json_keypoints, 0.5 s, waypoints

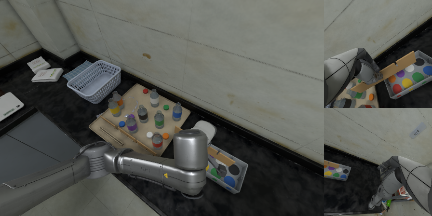R 631 -152 1206, 0 0 -100, 100 0 0, 104, tips 9 -10 133, 25 112 135, 7 113 135, -11 113 131. L 692 172 953, 7 4 -100, -94 -34 -8, 0, tips 17 -43 134, 18 -57 135, 7 -49 67, -11 -47 60. Base. Camera 451 71 1470, 33 50 -80, 81 -58 -3
{"right": {"points": [631.7, -151.7, 1326.3, 569.6, -151.9, 1206.4, 693.3, -151.9, 1206.2], "thumb": [8.8, -9.9, 133.1], "index": [24.9, 112.2, 134.9], "middle": [6.5, 112.7, 135.3], "ring": [-11.4, 113.1, 131.4]}, "left": {"points": [683.7, 167.3, 1072.2, 682.6, 168.2, 951.8, 701.3, 175.0, 953.4], "thumb": [17.4, -43.2, 133.8], "index": [17.8, -56.8, 135.2], "middle": [6.6, -48.6, 67.5], "ring": [-10.7, -46.7, 60.2]}, "base": [0.0, 0.0, 0.000]}

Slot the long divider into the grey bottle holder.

{"right": {"points": [631.7, -152.6, 1326.0, 569.6, -152.7, 1206.1, 693.3, -152.6, 1205.9]}, "left": {"points": [731.5, 107.3, 1004.7, 731.1, 107.3, 884.3, 749.8, 114.2, 885.9], "thumb": [18.4, -62.3, 125.6], "index": [21.2, -37.2, 125.6], "middle": [6.6, -48.5, 67.2], "ring": [-10.7, -46.8, 60.2]}, "base": [-0.1, 0.0, 0.000]}
